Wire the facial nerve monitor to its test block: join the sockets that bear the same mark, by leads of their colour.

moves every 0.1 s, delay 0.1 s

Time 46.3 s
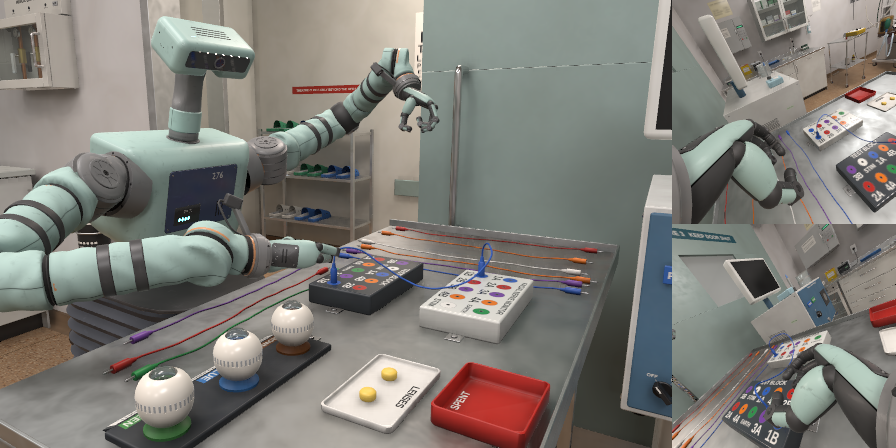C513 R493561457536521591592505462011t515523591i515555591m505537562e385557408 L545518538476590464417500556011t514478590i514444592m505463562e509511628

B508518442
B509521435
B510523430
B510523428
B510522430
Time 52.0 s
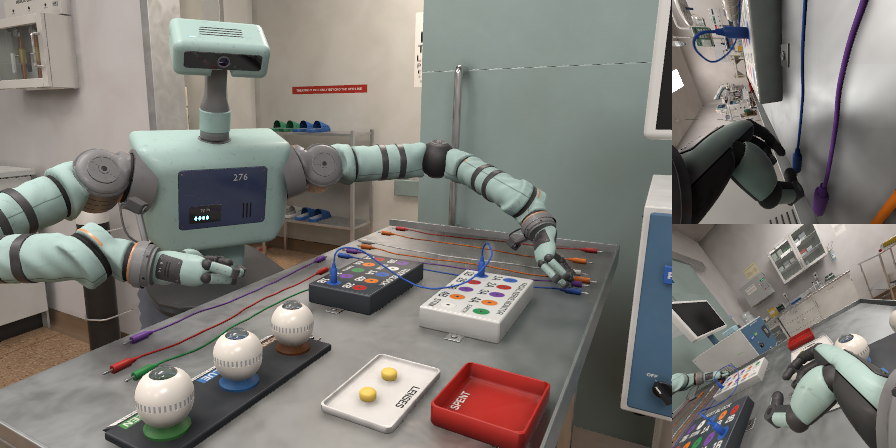C513 R466561435574521564565505424011t515523591i515555591m505537562e347557440 L610587482563568462551500586011t514478590i514444592m505463562e562537580

L499503501
hold
hold
Lt500498501i500502500
Lt500497499i500504498
L499499500t500498500i500501500
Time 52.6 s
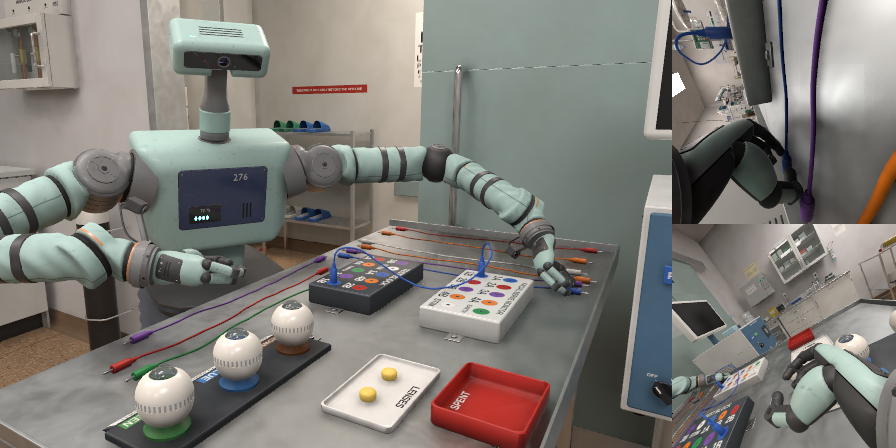C513 R466561435574521564565505424011t515523591i515555591m505537562e347557440 L610588482564567462552500586008t514476590i515446591m505463562e562538580

Lt500497499i500504499
L499498501t501493497i501507497m500500497
Lt500498501i500502501m500500501
Lt500498501i500503501m500500501
Lt500500501i500502500m500500501
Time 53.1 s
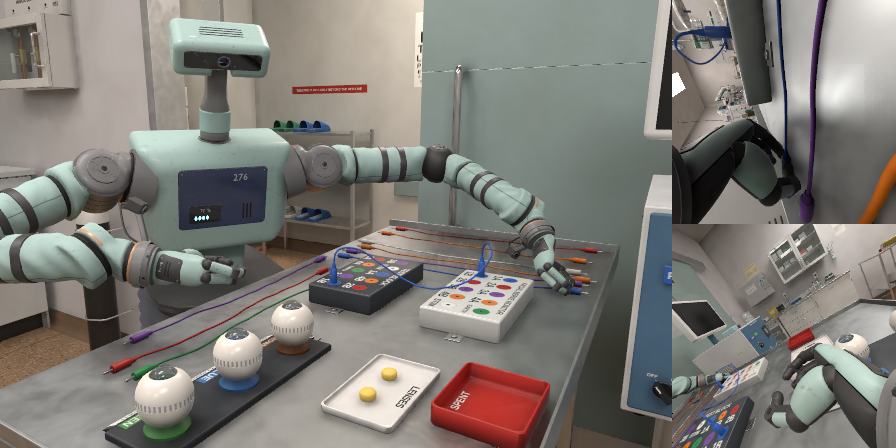C513 R466561435574521564565505424011t515523591i515555591m505537562e347557440 L610588482564567462552500586003t515472590i515450591m505464562e562538580

Lt501491496i502510495m500500498
Lt502485491i503515490m500500497
Lt502484490
Lt502482490i503516490m500500497
hold
